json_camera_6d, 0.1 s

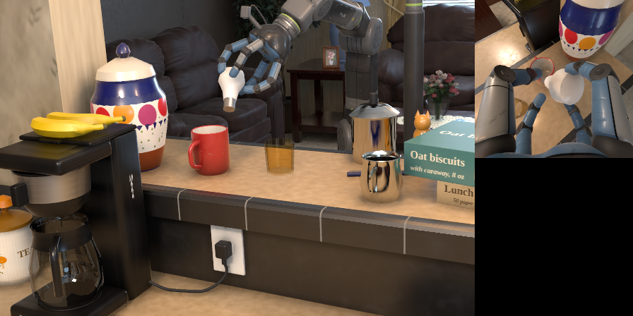R 0 -171 1569, -67 73 -14, 17 33 93, 61, tips 0 -36 144, 40 -6 145, -6 41 145, -32 0 144. Camera 456, -6 -96 -28
{"arm": {"position": [0.000, -0.171, 1.569], "rotation": [-0.727, -0.594, 0.345, 0.169, 0.332, 0.928], "gripper": 0.061, "thumb": [0.000, -0.036, 0.144], "index": [0.040, -0.006, 0.145], "middle": [-0.006, 0.041, 0.145], "ring": [-0.032, 0.000, 0.144]}}

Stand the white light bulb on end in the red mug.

{"arm": {"position": [-0.009, -0.168, 1.554], "rotation": [-0.734, -0.662, 0.148, 0.014, 0.203, 0.979], "gripper": 0.046, "thumb": [0.000, -0.036, 0.144], "index": [0.032, 0.000, 0.143], "middle": [0.000, 0.031, 0.143], "ring": [-0.032, 0.000, 0.144]}}
